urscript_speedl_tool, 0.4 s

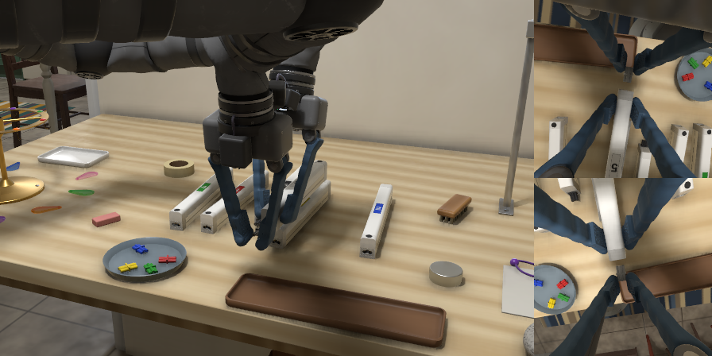R -18 340 692, 4 99 9, 92 0 -40, 12. L 12 336 757, -12 95 -28, -92 0 40, 20. Camera 410, 0 35 94, 100 0 0

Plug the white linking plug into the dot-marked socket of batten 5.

speedl(in_tool([-0.010, -0.013, -0.001, -0.01, 0.00, 0.07]), a=5) # right
rq_move(255) # right
speedl(in_tool([0.005, -0.007, 0.002, 0.04, 0.00, -0.13]), a=5) # left
rq_move(255) # left
